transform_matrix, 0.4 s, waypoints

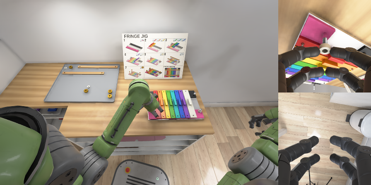R 423 -485 94, 0 0 -100, 91 42 0, 18, tips 18 -17 147, 18 17 146, -18 17 146, -18 -17 146. L 442 9 61, 31 -29 -91, 70 71 2, 14, tips 19 15 131, 18 -15 131, -18 -8 129, -18 9 129. Base. Camera 104 16 646, 58 14 -80, 24 -97 0
right matrix: -0.425 0.905 -0.005 0.423 0.905 0.425 -0.001 -0.485 0.001 -0.005 -1.000 0.094; gripper: 0.018; thumb: 0.018 -0.017 0.147; index: 0.018 0.017 0.146; middle: -0.018 0.017 0.146; ring: -0.018 -0.017 0.146
left matrix: -0.641 0.703 0.309 0.442 0.642 0.711 -0.286 0.009 -0.421 0.015 -0.907 0.061; gripper: 0.014; thumb: 0.019 0.015 0.131; index: 0.018 -0.015 0.131; middle: -0.018 -0.008 0.129; ring: -0.018 0.009 0.129
base: 0.000 0.000 0.000

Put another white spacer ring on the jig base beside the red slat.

right matrix: -0.424 0.905 -0.005 0.423 0.905 0.424 -0.001 -0.485 0.001 -0.005 -1.000 0.094
left matrix: -0.639 0.703 0.311 0.443 0.644 0.711 -0.284 0.009 -0.421 0.019 -0.907 0.033; gripper: 0.000; thumb: 0.019 0.012 0.130; index: 0.018 -0.010 0.129
